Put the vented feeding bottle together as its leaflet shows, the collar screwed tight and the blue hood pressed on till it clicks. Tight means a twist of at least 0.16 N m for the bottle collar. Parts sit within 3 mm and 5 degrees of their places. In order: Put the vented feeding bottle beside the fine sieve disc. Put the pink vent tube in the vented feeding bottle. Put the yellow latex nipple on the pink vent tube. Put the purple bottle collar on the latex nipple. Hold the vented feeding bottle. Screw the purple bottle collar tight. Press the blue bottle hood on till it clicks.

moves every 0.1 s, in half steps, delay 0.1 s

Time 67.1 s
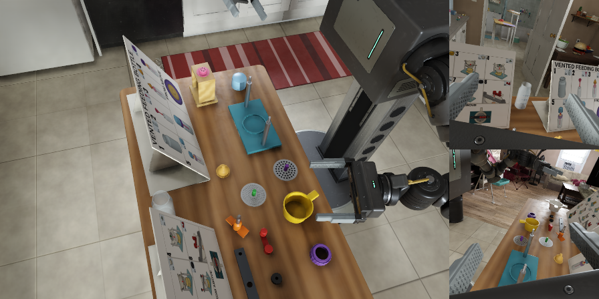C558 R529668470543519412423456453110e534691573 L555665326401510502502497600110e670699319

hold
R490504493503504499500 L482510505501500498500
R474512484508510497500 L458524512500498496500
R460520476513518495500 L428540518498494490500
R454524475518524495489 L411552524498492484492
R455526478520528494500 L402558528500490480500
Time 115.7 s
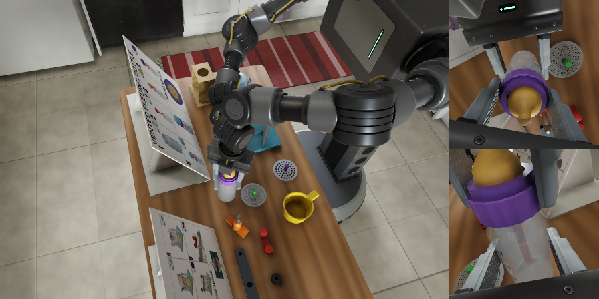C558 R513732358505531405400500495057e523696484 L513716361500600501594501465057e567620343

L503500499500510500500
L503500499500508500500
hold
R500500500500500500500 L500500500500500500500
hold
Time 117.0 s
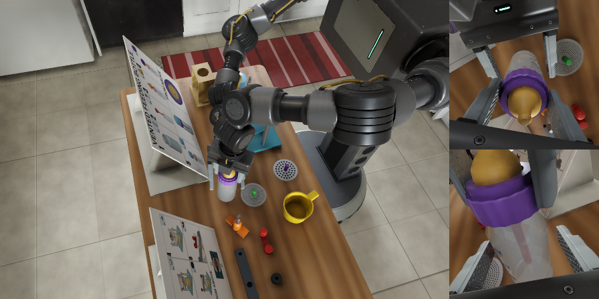C558 R513732358505531405400500495081e523696484 L513716361499600501592501461057e567620342

hold
R501492513
R498478539
R493462565
R491450584
R487446593504500500500
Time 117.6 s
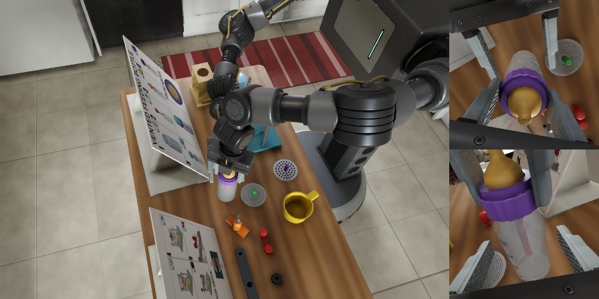C558 R512727366505531405400499495081e518694497 L513716360499600501592501462057e567620342

R485446596509502500500
R485448598511502500500 L500500500500500500513
R486452599511500500500
R487454602513500501500 L502484501
R492458602513500499500 L502458501
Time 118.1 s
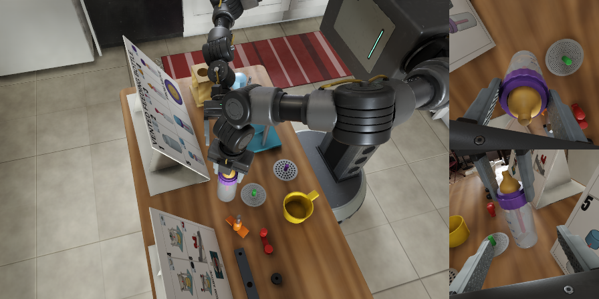C558 R509715389503537407400499497081e511686516 L513716361499600500592501461057e567620343

R493458604513502499500 L501436498498496505500
R494462607512502499500 L501428494492488512500
R498466608511502500500 L501436487489482519500
R499472609513500501500 L505448480489478524500
R504478609513500499500 L508460473490476526500
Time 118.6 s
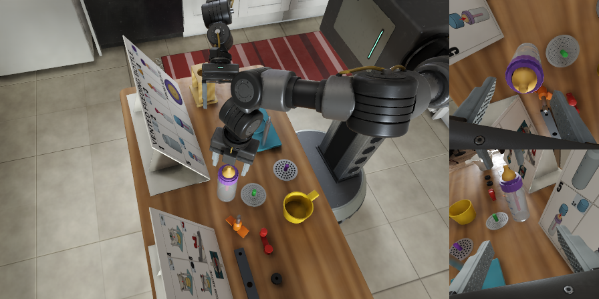C558 R507705415501546411400499498081e510674539 L513703359492600496595506468070e573611341

R507482608513500499500 L510468467490476528500
R511488612513502499500 L512472464490478528500
R515496614513502499500e539460594 L513474462491478529500
R519504614513502499497 L513474460493478530500
R524514609513500499500 L516478459495478531500
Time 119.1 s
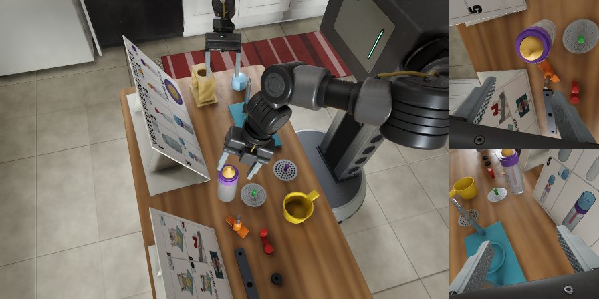C558 R509701443499556417400499500081e517664563 L516694351470594484595528486070e584606332

R530526605512500499500 L516478459495480531500e542510460
R536536601512500499500 L514476458495480531500e540518459
R540548592513502499500 L513474460497480531500
R543564585513502499500 L513474462497480531500
R544576568512502499500 L514474463499482532500
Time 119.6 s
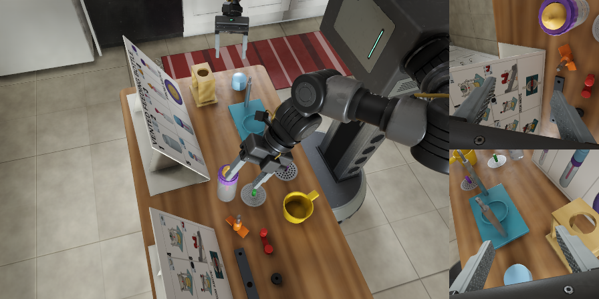C558 R517708470499564424400499501078e531660583 L519688341450582473585552501070e596608322

R546588549512500499500 L513472462499482532500
R537586525509500500500 L513470462500484530500
R523574503 L513468462500488524500
R510548493 L511476470502492516500
R505522494 L507486485500496509500
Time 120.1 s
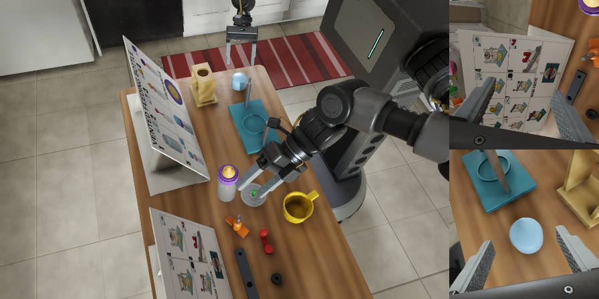C558 R526728480498570429400499502078e539666589 L523681332435567464568573512070e606610315

L502496496
R500500500
hold
R499502497
R498514490
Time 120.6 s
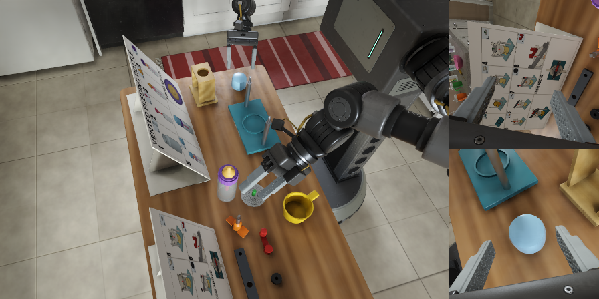C558 R526731479498570429400499502078e538668588 L524679330433564463565575513070e609611314

R497528483
R495542476
R495548472e478528471
R498540475
R500528485
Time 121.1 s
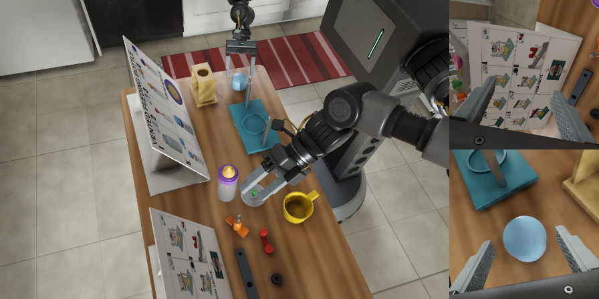C558 R526739474498570429400500502078e535673584 L524679330433564463565575513070e609611314

R501516492
R501508494
hold
hold
hold
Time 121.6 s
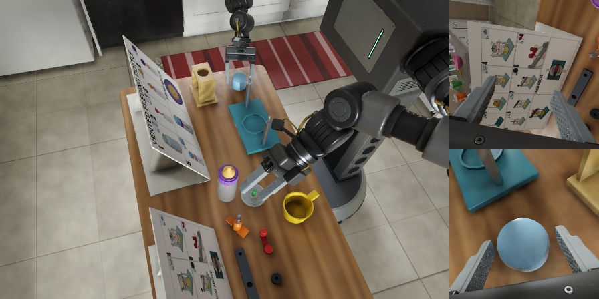C558 R526743472498570429400499502078e533676581 L524679330433564463565575513070e609611314

hold
R500500500500500500460
R500500500500500500460
R500500500500500500460
R500500500500500500460
R502500501502500501490
R500500500500500500490
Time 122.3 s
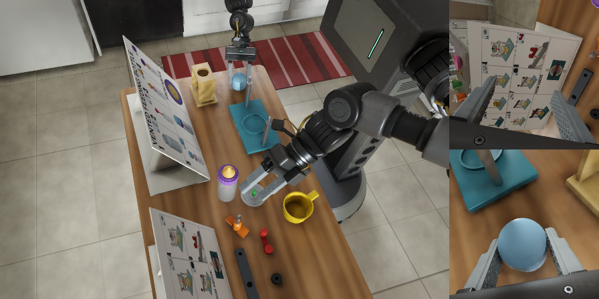C558 R526743472498570429400499502053e533676581 L524679330433564463565575513070e609611314

R498482499500500500490
R496452498500502500490
R491422490
R482404477500504500500
R471398461500506500500
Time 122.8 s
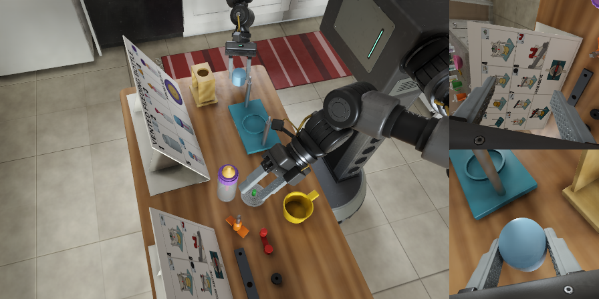C558 R524732471497570429400499503051e531669580 L524679330433564463565575513070e609611314

R466400450500506500500
R462406437500506500500
R461412430500508500500e439446425
R460418423500508500500
R460424418500508500500
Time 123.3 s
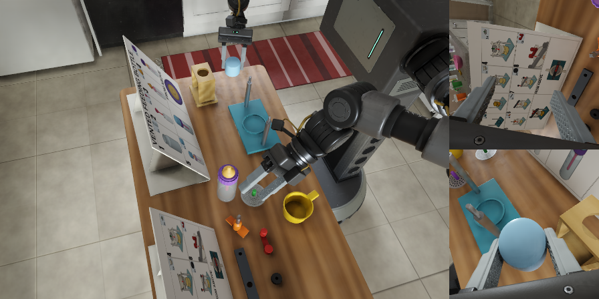C558 R515708456493570429400499509051e517657565 L524679330433564463565575513070e609611314

R465432412500508500500
R469436407500508500500
R474446401502508501500
R480454393501508503500
R489466388499508502500
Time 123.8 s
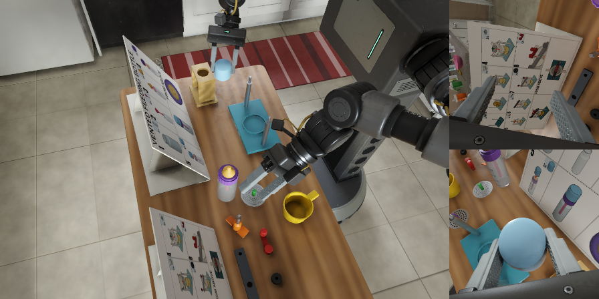C558 R507692433489571430401500516051e506647538 L524679330433564463565575513070e609611314

R496478386499508502500
R505492386500510500500
R514504386500510500500e499486379
R520516386499508502500
R526528389499508502500
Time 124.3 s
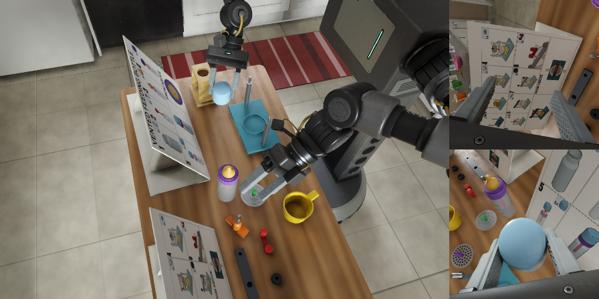C558 R507689407484571432403500522051e504643513 L524679330433564463565575513070e609611314

R529536401
R527536416497504501500
R518528445
R510516474
R502504495500500500500
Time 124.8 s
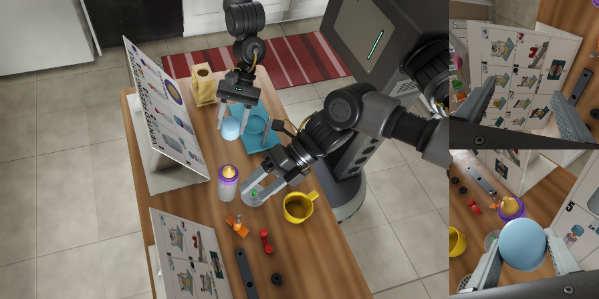C558 R514697383480570432404499527051e508647489 L524679329433564463565575513070e609611314

hold
hold
R497500477503500499500
R494500454508500497500
R496502430512500497500
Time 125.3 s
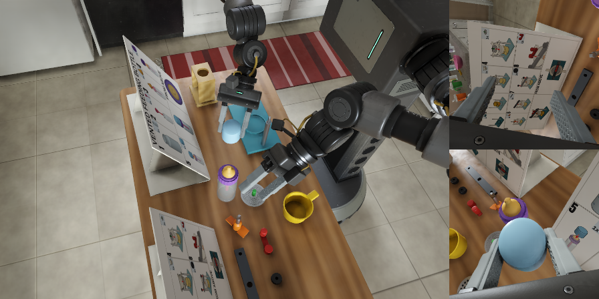C558 R514697380481572433404499527051e510646483 L524679330433564463565575513070e609611314

R496504421514502498500
R494510416517500497500
R493516422517500497500
R495524443515500496500
R497530468512502497500
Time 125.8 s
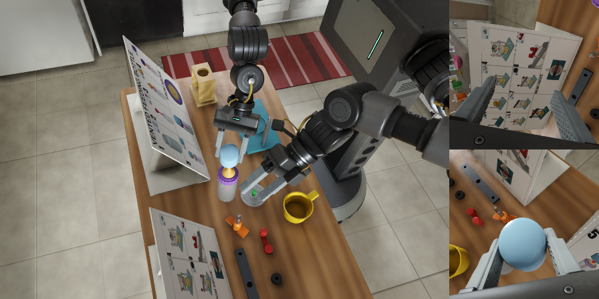C558 R512700360484581443404499526051e524642459 L524679329433564463565575513070e609611314

R497528488509502500500
R501524498
R499518502500500500500
R501516503
R501512507
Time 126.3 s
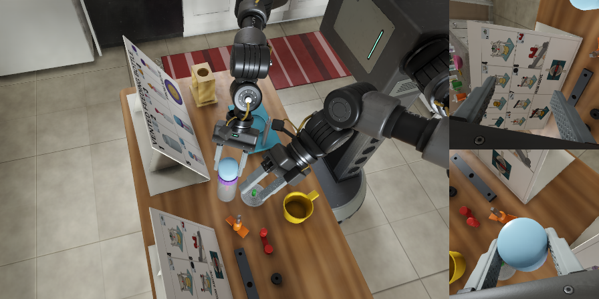C558 R512705358484584448404499527054e528644455 L524679330433564463565575513070e609611314

R502508510
R501506507
R500506504496500500500
R501506503485500504500
R501506503474500508500
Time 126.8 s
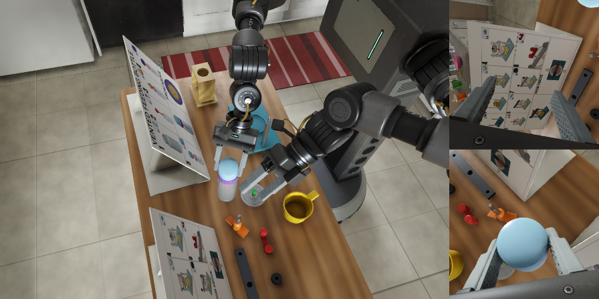C558 R512708359484583446404499527055e526646457 L524679329433564463565575513070e609611314

R501506503473500507500
R499508502478498505500
R500512500488498503500
R501516498496500500500
hold
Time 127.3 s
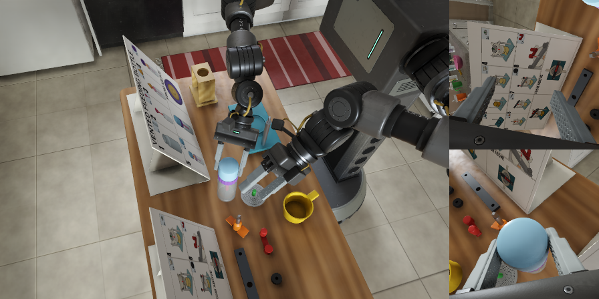C558 R512709359480570431404499527055e518654468 L524679330433564463565575513070e609611314

hold
R498514499
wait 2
R498508499
R498502499503500499519
hold
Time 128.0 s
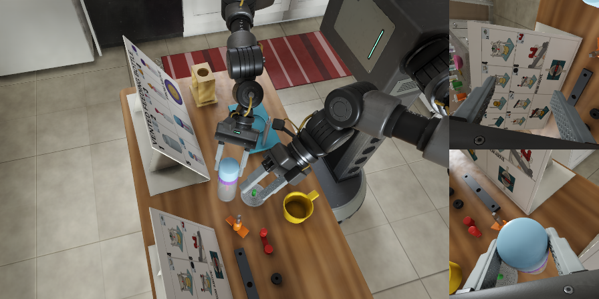C558 R512709359480570431404499527055e518654468 L524679330433564463565575513070e609611314

hold
hold
R501494503
R502474510
R505452518
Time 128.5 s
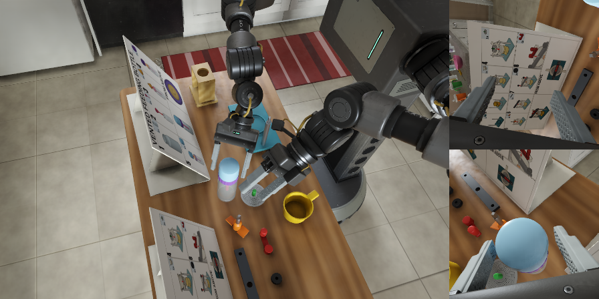C558 R512709359480571432404499527074e518654468 L524679330433564463565575513070e609611314

R508434530498502499500
R516430542497504501500
R523436561495506502500
R530452575493508501500
R534472585493510501500
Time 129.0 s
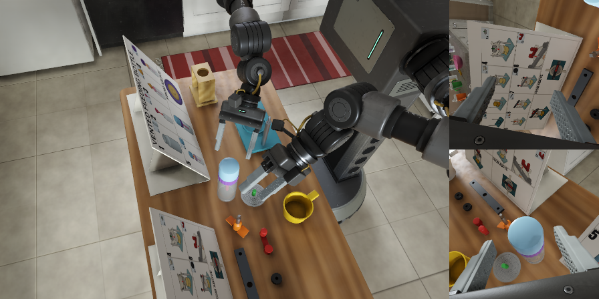C558 R515694368478569431404499529074e514645475 L524679329433564463565575513070e609611314

R536484586493510501500
R533492578495508502500
R527494562497506501500
R514498537
R505502513500502500500
